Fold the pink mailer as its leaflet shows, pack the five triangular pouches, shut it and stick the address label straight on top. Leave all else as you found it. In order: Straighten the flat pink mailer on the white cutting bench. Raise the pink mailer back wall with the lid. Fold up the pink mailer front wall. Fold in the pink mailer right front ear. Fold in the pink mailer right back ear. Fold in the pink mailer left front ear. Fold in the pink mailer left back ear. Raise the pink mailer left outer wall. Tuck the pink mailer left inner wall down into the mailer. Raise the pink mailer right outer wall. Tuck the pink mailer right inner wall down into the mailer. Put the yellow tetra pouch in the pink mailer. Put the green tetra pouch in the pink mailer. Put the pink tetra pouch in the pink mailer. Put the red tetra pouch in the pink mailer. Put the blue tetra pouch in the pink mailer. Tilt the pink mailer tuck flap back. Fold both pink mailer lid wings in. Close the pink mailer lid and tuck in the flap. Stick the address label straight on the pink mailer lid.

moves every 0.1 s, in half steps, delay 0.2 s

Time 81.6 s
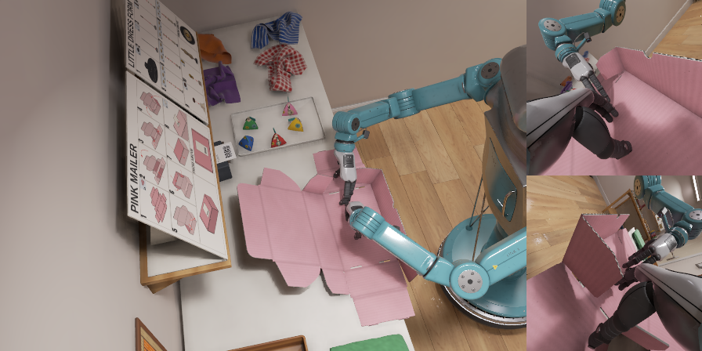C554 R525850488469595493517499401095t515492624i521602625m504602626e584829555 L532847450488599499513500401050t515485624i521420625m504421625e596815389

R515502435501500495500 L522462431514480496500
R514506426502500492500 L530456414528464492500
R512512435502500492500 L534456405539454491500
R511520452501500495500 L537456406543448490500
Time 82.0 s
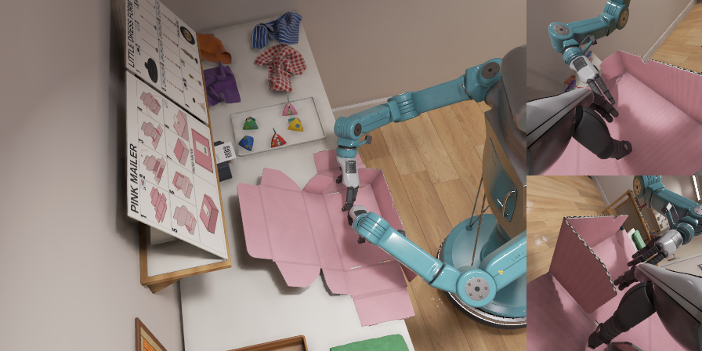C554 R527850481471595494517499401095t515492624i521602625m504602626e583829550 L535842442489599502519504402050t515486624i521420625m504421625e599814381

R505530474 L538458407542448489500
R502538492 L538464412542448489500e604504424
R500530500 L541484429542448489500
L543508444544446488500
